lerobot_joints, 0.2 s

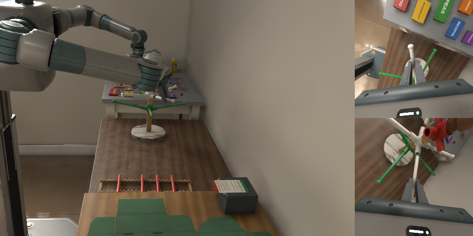R joints 76 -5 -90 83 57 -65 -36, 609 271 258, 31 39 -86, 70 52 49, 11. L joints 95 81 -108 113 85 -78 152, 468 515 259, -1 1 -100, 87 50 0, 11. Torso joints 800. Base. Camera 439 -1296 803, 14 92 -38, 99 -12 8
{"right_j1.pos": 76.5, "right_j2.pos": -5.1, "right_j3.pos": -90.5, "right_j4.pos": 83.1, "right_j5.pos": 56.8, "right_j6.pos": -65.4, "right_j7.pos": -35.5, "right_grip.pos": 8, "left_j1.pos": 95.1, "left_j2.pos": 80.7, "left_j3.pos": -108.0, "left_j4.pos": 112.6, "left_j5.pos": 85.3, "left_j6.pos": -78.3, "left_j7.pos": 152.4, "left_grip.pos": 8, "t1.pos": 800.4, "forward.pos": 0.0, "left.pos": 0.0, "turn_left.pos": 0.0}

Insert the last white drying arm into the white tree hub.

{"right_j1.pos": 76.4, "right_j2.pos": -5.2, "right_j3.pos": -90.5, "right_j4.pos": 83.2, "right_j5.pos": 56.7, "right_j6.pos": -65.4, "right_j7.pos": -35.4, "right_grip.pos": 0, "left_j1.pos": 94.9, "left_j2.pos": 80.1, "left_j3.pos": -108.0, "left_j4.pos": 113.0, "left_j5.pos": 84.8, "left_j6.pos": -78.4, "left_j7.pos": 153.9, "left_grip.pos": 0, "t1.pos": 800.4, "forward.pos": 0.1, "left.pos": 0.0, "turn_left.pos": 0.0}
